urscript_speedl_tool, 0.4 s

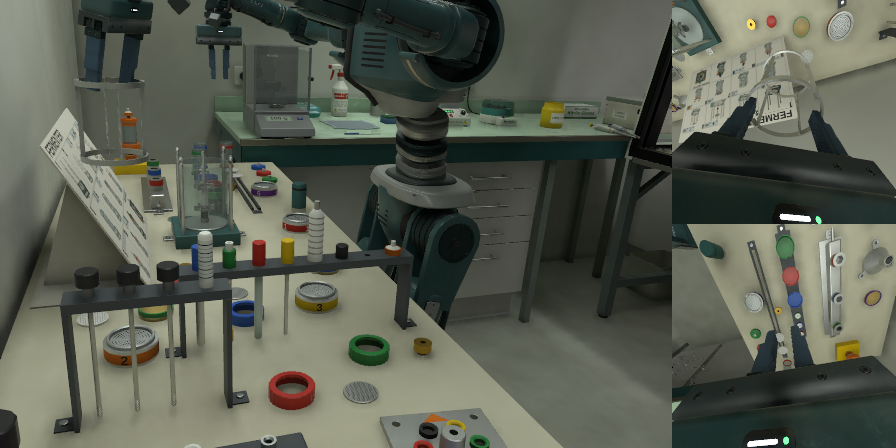R -297 120 1535, 1 100 0, -95 1 -32, 20. L -332 85 877, -20 98 4, -22 -1 -97, 74. Base. Camera 449, 2 32 95, 100 -5 0

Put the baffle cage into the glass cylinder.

speedl(in_tool([0.000, 0.000, 0.000, 0.00, 0.00, 0.00]), a=5) # right
rq_move(208) # right
speedl(in_tool([0.000, 0.000, 0.000, 0.00, 0.00, 0.00]), a=5) # left
rq_move(71) # left
set_base([0.000, -0.023, 0.000])
